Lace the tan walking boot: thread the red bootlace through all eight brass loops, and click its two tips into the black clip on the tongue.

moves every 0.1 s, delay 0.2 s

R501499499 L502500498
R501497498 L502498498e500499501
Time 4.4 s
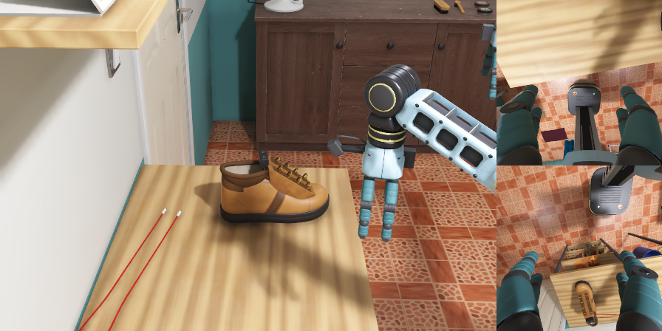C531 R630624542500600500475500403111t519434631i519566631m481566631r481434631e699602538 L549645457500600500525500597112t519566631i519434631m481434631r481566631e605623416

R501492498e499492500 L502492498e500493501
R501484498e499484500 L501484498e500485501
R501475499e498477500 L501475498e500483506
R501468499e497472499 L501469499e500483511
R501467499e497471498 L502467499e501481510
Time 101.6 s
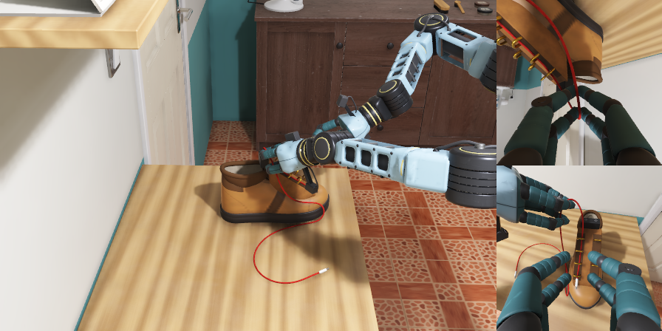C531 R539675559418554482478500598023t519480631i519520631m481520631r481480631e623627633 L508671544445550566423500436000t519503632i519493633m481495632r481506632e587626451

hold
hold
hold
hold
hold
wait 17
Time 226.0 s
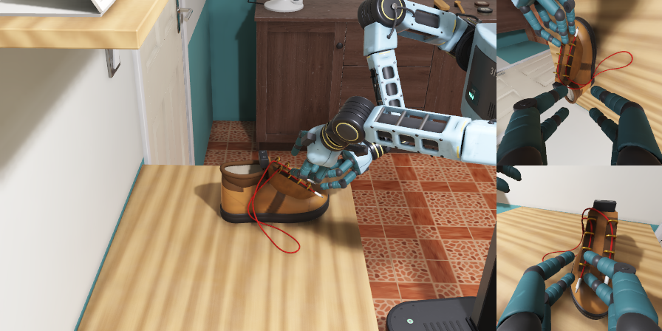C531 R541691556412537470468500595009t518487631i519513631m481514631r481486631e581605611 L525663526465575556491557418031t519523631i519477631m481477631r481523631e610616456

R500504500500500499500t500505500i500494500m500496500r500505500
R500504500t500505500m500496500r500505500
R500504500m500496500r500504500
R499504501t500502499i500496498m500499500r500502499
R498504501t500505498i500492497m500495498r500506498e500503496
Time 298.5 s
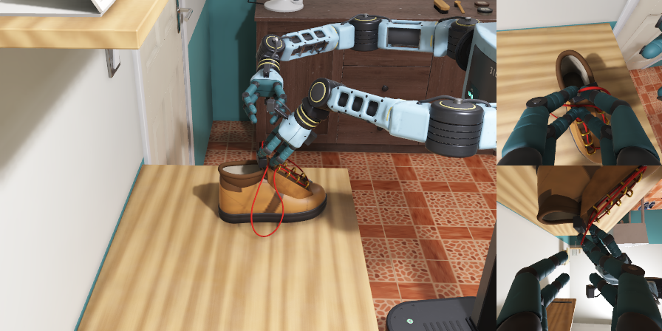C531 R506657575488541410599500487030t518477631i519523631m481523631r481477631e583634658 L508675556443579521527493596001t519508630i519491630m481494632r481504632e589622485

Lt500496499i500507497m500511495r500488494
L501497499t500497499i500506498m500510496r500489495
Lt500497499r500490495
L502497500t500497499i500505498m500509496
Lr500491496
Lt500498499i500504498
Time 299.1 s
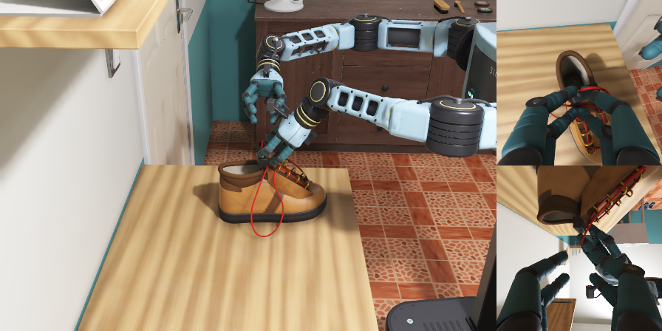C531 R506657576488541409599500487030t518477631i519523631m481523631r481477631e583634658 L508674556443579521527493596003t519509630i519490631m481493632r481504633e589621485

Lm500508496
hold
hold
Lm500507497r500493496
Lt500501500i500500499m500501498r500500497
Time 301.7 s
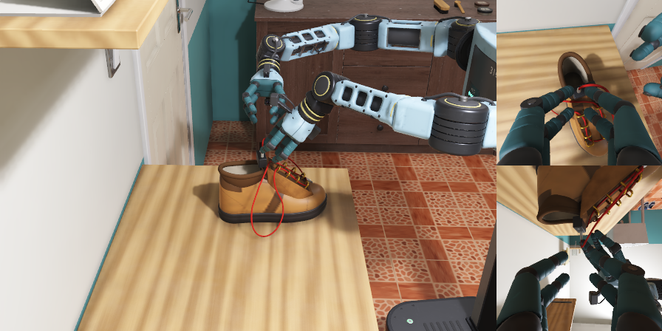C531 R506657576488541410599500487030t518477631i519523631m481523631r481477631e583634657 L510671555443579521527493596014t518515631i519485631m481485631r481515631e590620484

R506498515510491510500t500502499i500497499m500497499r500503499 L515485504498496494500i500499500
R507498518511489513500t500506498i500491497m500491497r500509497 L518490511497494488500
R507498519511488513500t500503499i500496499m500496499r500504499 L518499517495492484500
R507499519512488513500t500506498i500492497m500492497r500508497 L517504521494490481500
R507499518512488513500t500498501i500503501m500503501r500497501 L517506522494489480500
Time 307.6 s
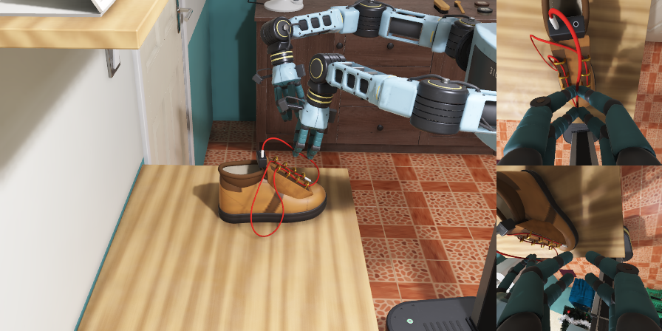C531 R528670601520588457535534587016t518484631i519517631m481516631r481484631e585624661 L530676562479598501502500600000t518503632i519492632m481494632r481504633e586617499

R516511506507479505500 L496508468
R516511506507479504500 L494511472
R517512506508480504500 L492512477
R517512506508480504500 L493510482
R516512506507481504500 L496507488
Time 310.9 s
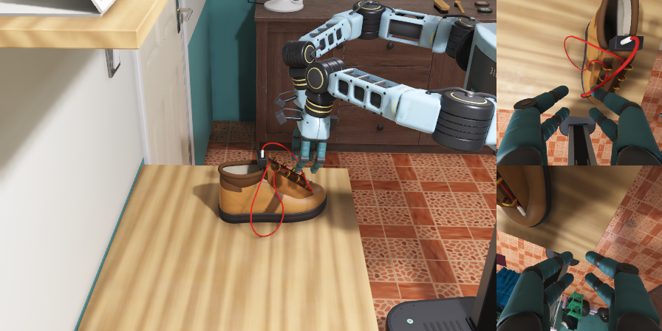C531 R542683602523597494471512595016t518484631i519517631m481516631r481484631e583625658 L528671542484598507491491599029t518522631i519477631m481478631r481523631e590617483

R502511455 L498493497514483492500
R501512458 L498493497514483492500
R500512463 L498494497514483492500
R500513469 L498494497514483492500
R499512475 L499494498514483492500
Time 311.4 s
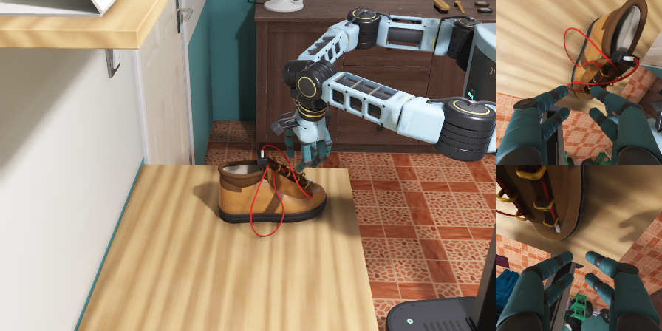C531 R541689581523597495471512595016t518484631i519517631m481516631r481484631e577626643 L527668541494596527461473588030t518523631i519477631m481477631r481523631e591620480

R499510482 L499493498514483491500
R499506488 L499493498514483491500
R500503494 L498494498513483492500
L499495498512484493500
L499495499510488494500
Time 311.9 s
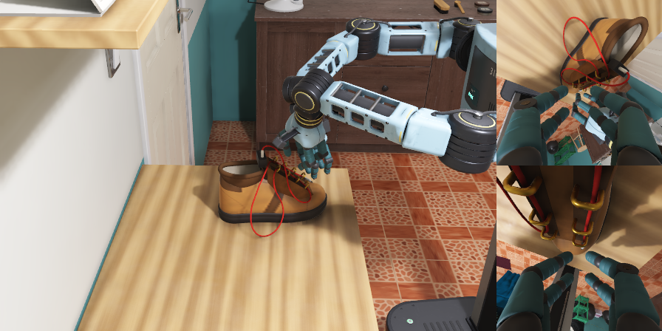C531 R540694570523597495471512595016t518484631i519517631m481516631r481484631e575630633 L525665540497589545436463567030t518523631i519477631m481477631r481523631e593623476

L500496499508491496500
hold
hold
hold
hold
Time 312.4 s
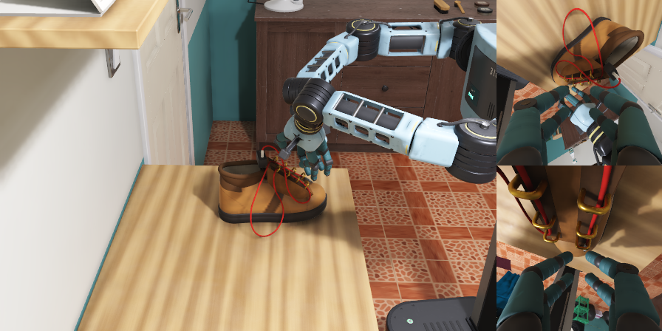C531 R540695569523597494471512595016t518484631i519517631m481516631r481484631e575630632 L524664540495582557422461549030t518523631i519477631m481477631r481523631e595626472

hold
hold
R501499501
R501499502 L502500502
hold
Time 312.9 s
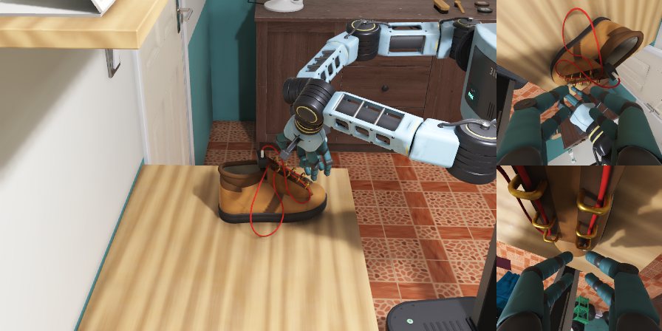C531 R540695569523597494471512595016t518484631i519517631m481516631r481484631e575630632 L524664540495582557422461549030t518523631i519477631m481477631r481523631e595626472

hold
L501499501
hold
hold
R499503502498498500500i500499500m500499500r500501500
R497506504497497500500t500503499i500494498m500494498r500506498
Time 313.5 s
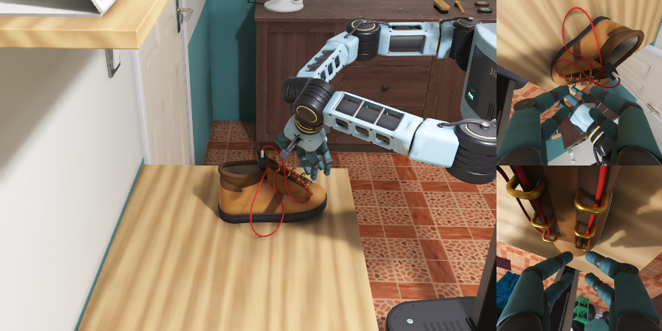C531 R540695570523597494471512595016t518484631i519517631m481516631r481484631e575630632 L524664540495582557422461549030t518523631i519477631m481477631r481523631e595626472

R495509505496496499500t500499500i500499500m500499500r500501500
R495509504495496499500t500503499i500494498m500494498r500506498
R496507502t500498501i500501501m500501501r500499501
R497505501t500502500i500496499m500496499r500504499
Rt500500501i500503501m500503501r500497501
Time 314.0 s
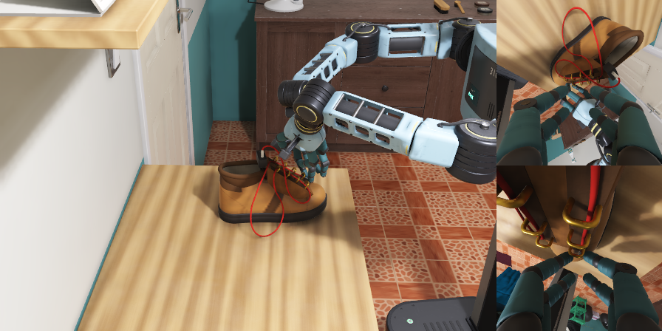C531 R538698571524597490466518592011t518485630i519513630m481512630r481488630e575632633 L524664540495582557422461549030t518523631i519477631m481477631r481523631e595626472

Ri500503501
Ri500504501
hold
Ri500501500
Rt501500500
Ri500499500
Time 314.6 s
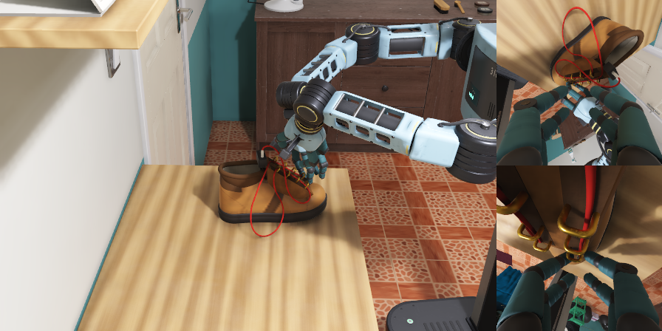C531 R538698571524596490466519592014t518485631i519516631m481515631r481485631e575633633 L525664540495582557422461549030t518523631i519477631m481477631r481523631e595626472

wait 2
R500501502497498499500t500502499i500497499m500497499r500503499
R499502503494495498500t500506498i500492497m500492497r500508497
R498502505490493498500t500509496i500486494m500486494r500514494
R498502506489492498500t500513495i500482492m500483492r500517492
R498501505491494498500m500488494r500512494
Rm500489495r500511495
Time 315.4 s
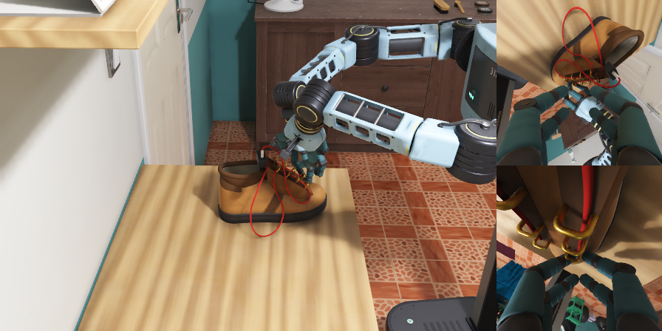C531 R537699572527595484461526588004t518489629i519510629m481506628r481494628e576634634 L525664540495582557422461549030t518523631i519477631m481477631r481523631e595626472

Rt501509496
R501500500t501510496
hold
Rm500489495r500511495
hold
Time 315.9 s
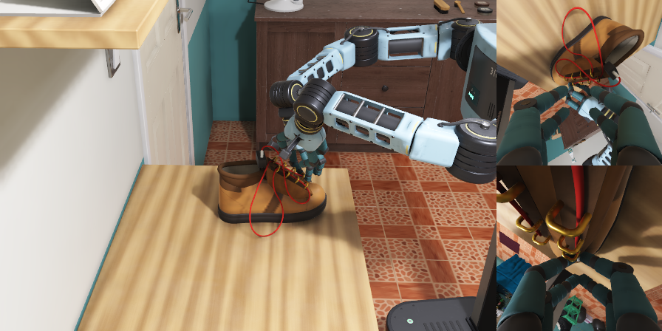C531 R537699573529593479457532584001t518490629i519508629m481506628r481494628e576636636 L525664540495582557422461549030t518523631i519477631m481477631r481523631e595626472

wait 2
R501499499502502501500
R503498499505504501500
R505497497508506502500
R506496496510507503500
R507496496509507503500t500505498i500492496m500494497r500506497
R506497497507505502500t500507498i500490496m500492497r500508497
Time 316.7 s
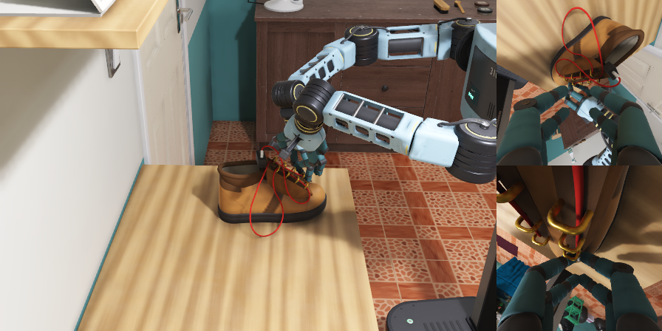C531 R537699572528595483460528587001t518491629i519508629m481506628r481494628e576635636 L524664540495582557422461549030t518523631i519477631m481477631r481523631e595626472

R504498499504503501500t500508497i500487494m500490495r500510495
R502499500t500504498i500493497m500495498r500505498
R501500501501501500500t500502499i500496498m500498499r500502499
hold
hold
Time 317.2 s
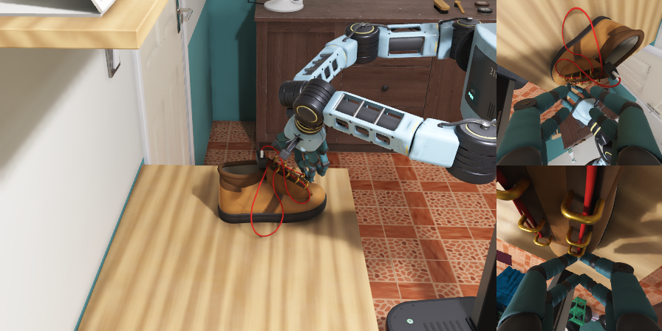C531 R539698571524597490466518592001t518491629i519509629m481506628r481494628e576632634 L525664540495582557422461549030t518523631i519477631m481477631r481523631e595626472

hold
hold
R503500501 L501499501501498499500
R506501501 L500498501503496498500
R509503502501500500500 L498497501507492496500
R513504503501501500500 L496496501510488494500
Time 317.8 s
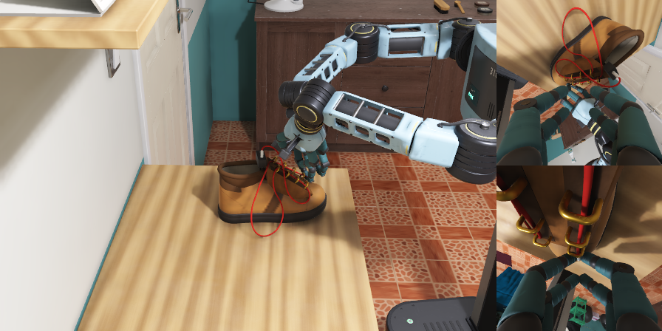C531 R539698571524597490466518593003t518490629i519509629m481507629r481493629e576632634 L524664540495582557422461549030t518523631i519477631m481477631r481523631e595626472

R516505504502501501500 L494496501512485493500
R517505506503501502500 L494496501512484492500
R517503511505498503500 L494495502513484492500
R517501515506495505500 L494495502513484493500
R516498520506492507500 L494495502513484493500
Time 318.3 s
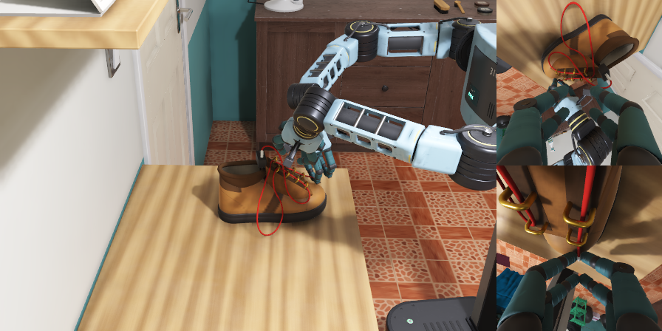C531 R544700572522597492467515593003t518490629i519509629m481507629r481493629e576632638 L522662541491574566411464529030t518523631i519477631m481477631r481523631e596628470

R514496524507489508500 L495496502513484493500e505506493
R512494530506486505500t500504499i500493498m500495498r500505498 L495496502514484492500e506506493
R511491535505484502500t500506498i500491497m500493497r500507497 L495495502513484492500e506504493
R510489541504482499500t500507497i500489495m500492496r500508496 L494495501513484492500
R509487544504481497500t500508496i500488494m500490495r500510495e511491528 L494496502513484492500
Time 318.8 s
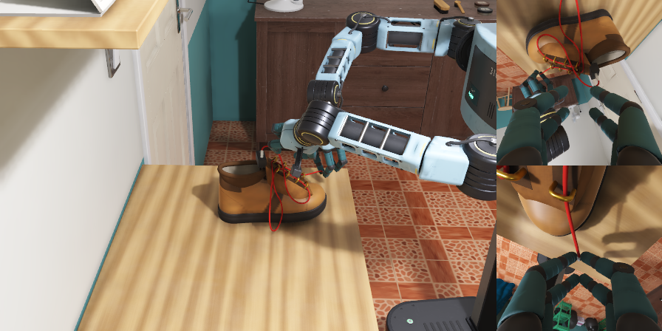C531 R550700581513599504455503589002t518490630i519509629m481507629r481493629e578628646 L519660542482562577404472499030t518523631i519477631m481477631r481523631e599631467

R508486546504481496500t500509496i500486493m500489494r500511494e512490527 L494495502513484493500
R509486547504481495500t500509496i500485493m500488494r500512494e514491528 L495495502513483493500
R512487548504483495500e517493530 L495495502513484493500
R515488549505486495500e519493530 L495496502512485493500
R517489549505488496500 L496497502510489495500
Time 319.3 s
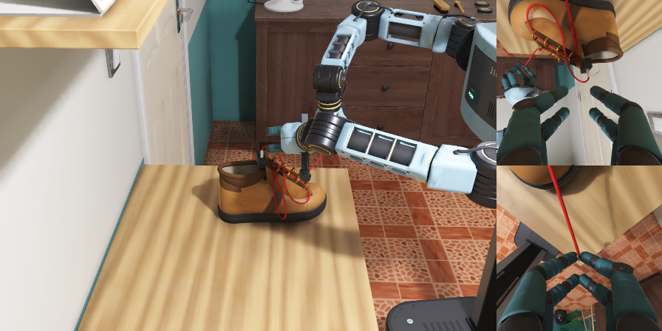C531 R554694600513598513432500573001t518491629i519508629m481506628r481494628e584624659 L515658543469549581405487471030t518523631i519477631m481477631r481523631e601633463

R518489549505490496500 L498497501507492497500
R518490546505491496500 L500498501504496498500
R516492541505492496500
R512494530504494497500
R507496518
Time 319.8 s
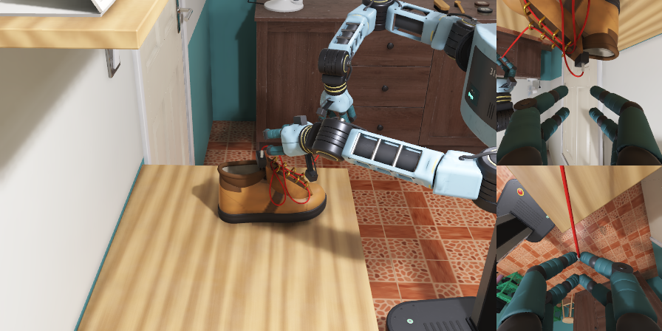C531 R562690622515596521419500559001t518491629i519508629m481506628r481494628e594622673 L513656543459541581411499455030t518523631i519477631m481477631r481523631e603634461

R504498508
R502498503501499499500t500506498i500491496m500493497r500507497 L501500499
R501499501t500503500i500496499m500498500r500502500
hold
Rt500503499i500495498r500503499
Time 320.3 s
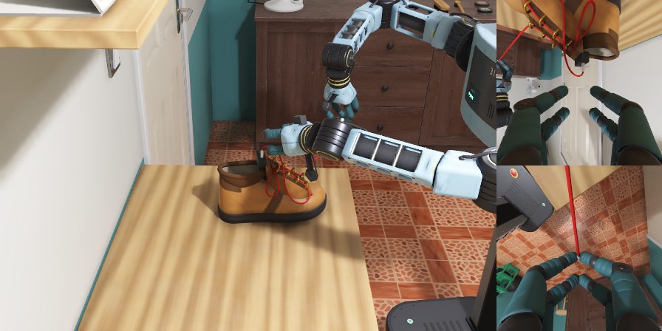C531 R565688630517595525416500554001t518491629i519508629m481506628r481494628e599622678 L513656543459541582411500455030t518523631i519477631m481477631r481523631e603634461

Rt500505498i500493497m500496498r500504498
hold
hold
R499496495498500501500
R496492489495500503500
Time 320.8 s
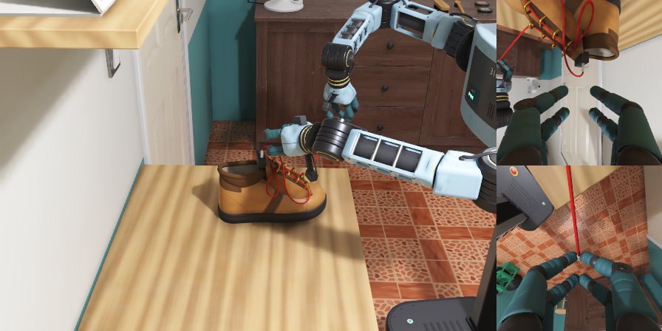C531 R565688630517595526416500554002t518491630i519509630m481506629r481494629e599622678 L513657543459541582411500455030t518523631i519477631m481477631r481523631e603634461

R491485478490500506500
R487479470486500509500
R484474463482499510500
R482472460481499511500t500506498i500491497m500494498r500506498
R479472459480499511500i500489496m500492497r500508497e497492496
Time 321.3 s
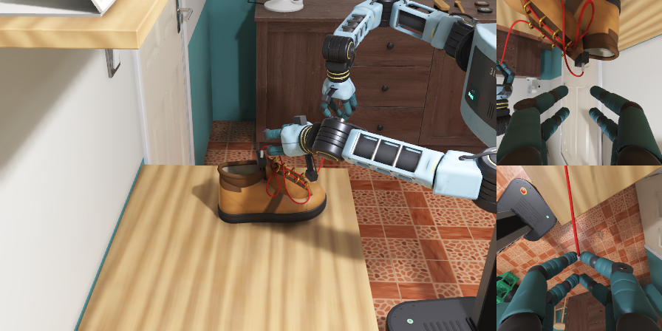C531 R561683622509599514416500554002t518491630i519509630m481506629r481494629e599621677 L513657543459541581411500455030t518523631i519477631m481477631r481523631e603634461

R476472459480499512500t500508497i500487495m500490496r500510496
R471473460480499512500t500509496i500486493m500488494r500512494
R467473461479499512500t500511495i500484492m500487493r500513493
R463473461479499512500i500483491m500486492r500514492
R461474461479499512500t500512495m500486493r500514493
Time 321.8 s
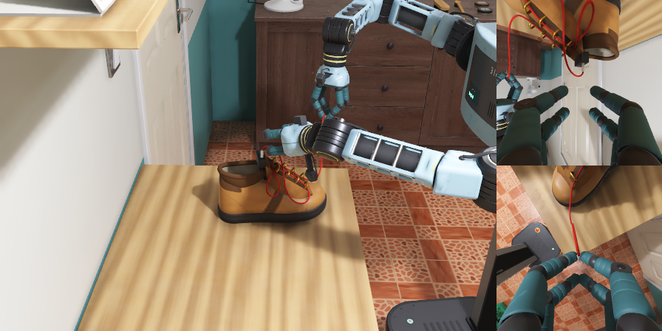C531 R549671604492599485415501552001t518491630i519508630m481506629r481494629e597618676 L513657543459541581411500455030t518523631i519477631m481477631r481523631e603634461

R461477462481499512500
R460482462482499512500
R458490463483500511500
R457497464485500510500e482508477
R457503465486500508500e481511474
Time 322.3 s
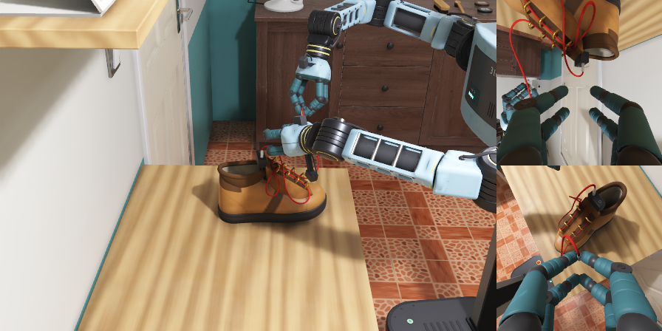C531 R533661588478589461414501551001t518491630i519508630m481506629r481495629e592619670 L513657543459541581411500455030t518523631i519477631m481477631r481523631e603634461

R458506466488500508500e481511471
R463510471490500506500
R470513476493500505500
R477516482
R483517487
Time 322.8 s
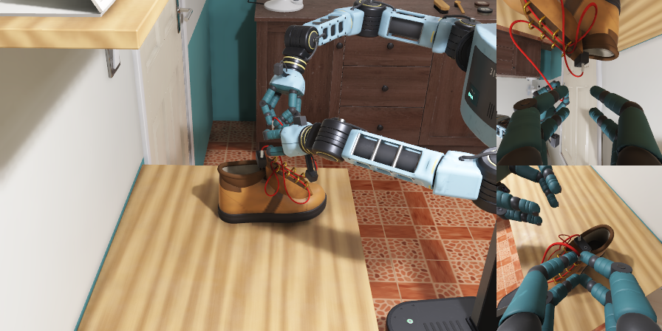C531 R512662572469576444413501550001t518491630i519508630m481506629r481495629e584623659 L513657543459541581411500455030t518523631i519477631m481477631r481523631e603634461

R489514491
R494509494
Rt500510496i500485493m500488494r500512494
R500502500t500506497i500491496m500494497r500506497
Rt500505498i500493497m500496498r500504498
